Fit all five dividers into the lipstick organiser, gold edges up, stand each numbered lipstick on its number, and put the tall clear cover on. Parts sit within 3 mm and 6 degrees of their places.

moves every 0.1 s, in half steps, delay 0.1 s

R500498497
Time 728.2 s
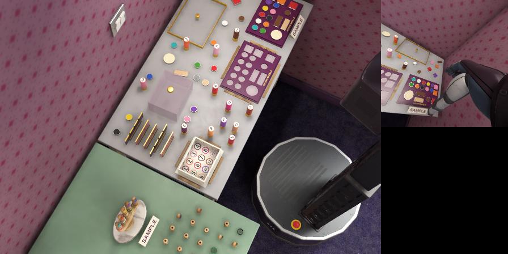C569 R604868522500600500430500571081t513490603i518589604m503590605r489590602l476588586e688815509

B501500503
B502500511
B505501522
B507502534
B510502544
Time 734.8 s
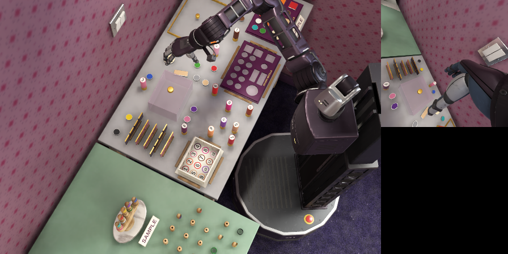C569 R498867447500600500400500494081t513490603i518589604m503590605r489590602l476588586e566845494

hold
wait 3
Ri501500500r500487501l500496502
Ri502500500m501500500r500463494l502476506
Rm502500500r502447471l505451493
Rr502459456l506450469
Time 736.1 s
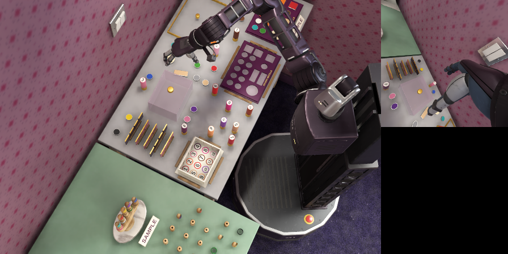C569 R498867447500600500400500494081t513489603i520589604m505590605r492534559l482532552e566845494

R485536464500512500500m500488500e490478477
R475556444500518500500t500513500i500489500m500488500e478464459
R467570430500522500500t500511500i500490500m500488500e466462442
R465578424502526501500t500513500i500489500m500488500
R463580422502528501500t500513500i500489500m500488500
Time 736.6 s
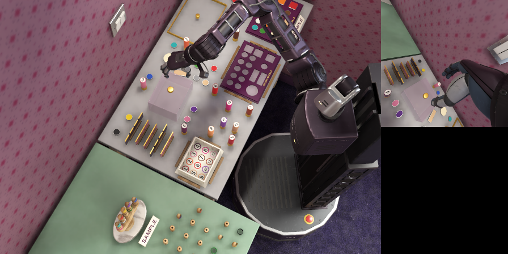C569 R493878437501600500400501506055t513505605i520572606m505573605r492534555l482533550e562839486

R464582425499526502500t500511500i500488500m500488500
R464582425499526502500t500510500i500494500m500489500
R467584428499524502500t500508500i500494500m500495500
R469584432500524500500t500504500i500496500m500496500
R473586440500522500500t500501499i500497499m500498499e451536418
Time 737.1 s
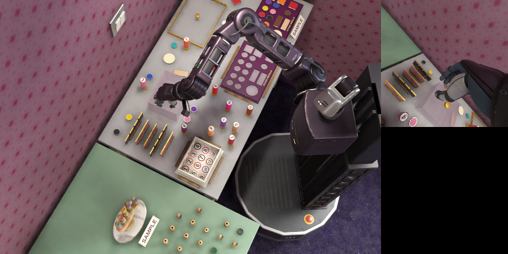C569 R484899418500600500404500529023t513522605i520557606m505556605r492534555l482533550e546842466

R476588445500520503500t501509497i500494498m500493498r500500499l501500499
R480588453500514503500t500502499i500498499m500499499r499500500l501500500
R485590464499512502500t501509498i500496499m500496499r500500499l500500499
R491574478t501513496i499494498m500495498r500500497l500500498
R497552490500504500500
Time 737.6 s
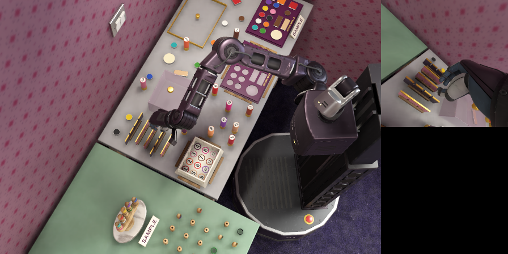C569 R478922405500600500410500544011t513528603i520551604m505552604r491534555l482533549e535854448

R501528496t499492503i500505502m500504502r500500501l500500501
R502514497r500500502
R502506497i501506502
R501502498r500500501
Rt500498500
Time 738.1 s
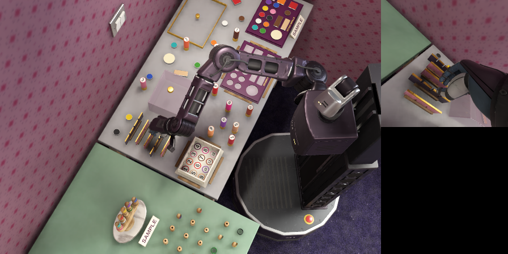C569 R477930404500600500411500545015t513526605i520553605m505553605r492534555l482533549e533859445

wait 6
R504498498
hold
hold
hold
R500520497
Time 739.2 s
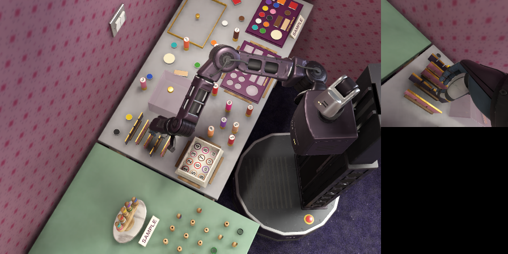C569 R477930404500600500411500545017t513524605i520554605m505554605r492533555l482533550e533859445

R498542493
R498552493
R500546497500500503500t500506500i500495500m500495500e491544498
R503530500e495534506
R503516500i500494500m500494500
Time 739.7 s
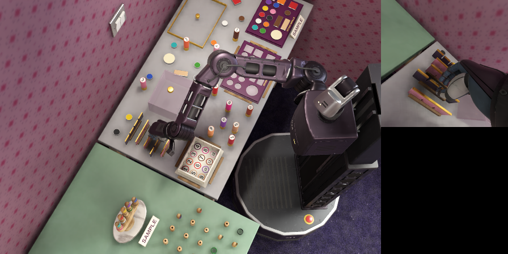C569 R477939403500600500411500545015t513525605i520553605m505553606r492533555l482533550e532865443

Rt500505500i500494500m500494500
Rt500505500i500494500m500494500
Rt500505500i500494500m500494500
Rt500502499i500498499m500498499
Rt501508497i499497498m500497497r500500499
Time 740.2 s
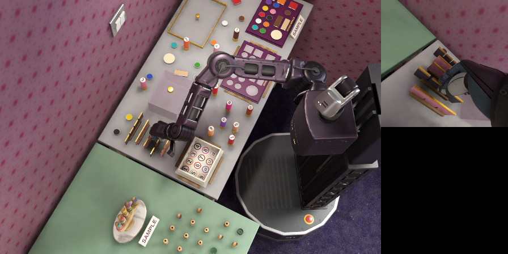C569 R477942403499600500411499545001t513532605i521545606m505545606r492533555l482533550e532868444

R501488498t501514494i498495497m499495496r500500498l501500498
R501468498t502516493i498493497m499493496r500500497
R503440500t502514494
R503418500r500500498l500500498
R510408493t502513495r500500498e515438506
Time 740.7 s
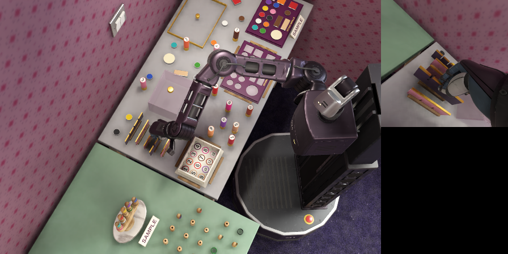C569 R477936403499600500411499545000t513534604i520545605m505545605r492533553l482533548e532864445

R528412483r500500498l500500498e520428497
R554436471499500502500e520434490
R578470459499502504500r500500498l501501498e518450486
R594492451499502504500e518452469
R600498447499502504500e518452456
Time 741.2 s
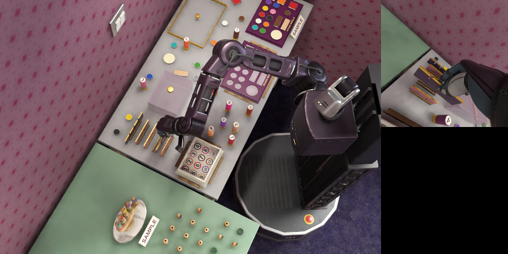C569 R486918398498600499411498546000t513534604i520545605m505544605r492533550l482533545e537849444

R600500447499500504500i498492497r500501498l500500499e523450442
R600504447499500504500e525456436
R593516450498502503500e522472431
R584530455499502502500e504504445
R562538467499500502500e484536468
